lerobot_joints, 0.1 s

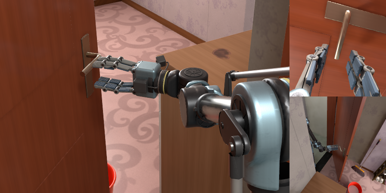R joints 68 14 119 91 63 -1, 735 -581 1091, 100 -8 1, 0 0 -100, 50. Camera 340 447 1655, 23 -83 -51, -97 -25 -2
{"j1.pos": 67.8, "j2.pos": 13.5, "j3.pos": 118.6, "j4.pos": 91.0, "j5.pos": 63.1, "j6.pos": -0.6, "grip.pos": 42}

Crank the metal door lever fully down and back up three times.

{"j1.pos": 65.2, "j2.pos": 16.5, "j3.pos": 117.5, "j4.pos": 91.0, "j5.pos": 59.9, "j6.pos": -0.6, "grip.pos": 42}
